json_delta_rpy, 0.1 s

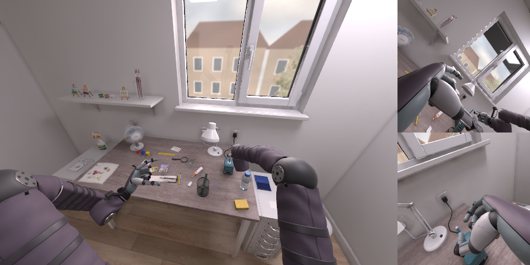R 829 -78 192, 66 49 -57, 60 -80 0, 14, tips 15 21 121, 16 63 121, 7 35 79, -9 32 69, -22 32 62. L 469 306 316, 47 -88 9, -85 -48 -23, 82, tips 15 25 137, 15 -109 141, 7 -35 80, -9 -32 70, -22 -32 63. Camera 61 18 813, 84 16 -52, 19 -98 0

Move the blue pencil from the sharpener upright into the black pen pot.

{"right": {"position": {"x": 3.2, "y": 2.3, "z": -3.7}, "rotation": {"roll": 0.4, "pitch": 0.2, "yaw": 0.0}, "grip": 0.11}}
